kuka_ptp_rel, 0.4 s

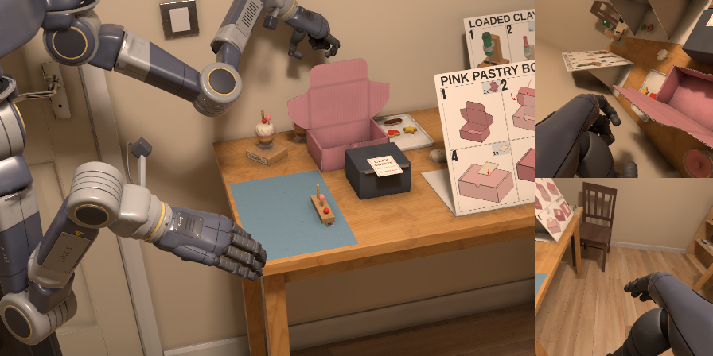R joints 46 12 -20 130 38 -100 11, 410 -219 203, 12 43 -89, 99 -12 8, 96, tips 15 -12 123, 21 106 124, 4 106 125, -13 107 122, -28 104 102. L joints 11 64 50 77 -22 -88 -69, 541 537 229, 1 31 -95, -100 2 0, 33, tips 15 -13 109, 15 -80 110, 6 -43 74, -10 -40 66, -22 -39 59. Torso joints 603. Base. Camera 585 -1047 828, -10 86 -51, 99 7 -7

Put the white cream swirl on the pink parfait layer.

R: PTP_REL {A1 -0.01, A2 -0.04, A3 -0.01, A4 0.05, A5 -0.03, A6 0.00, A7 0.01}
L: PTP_REL {A1 -6.64, A2 2.01, A3 -2.07, A4 -4.10, A5 -1.13, A6 2.96, A7 3.76}
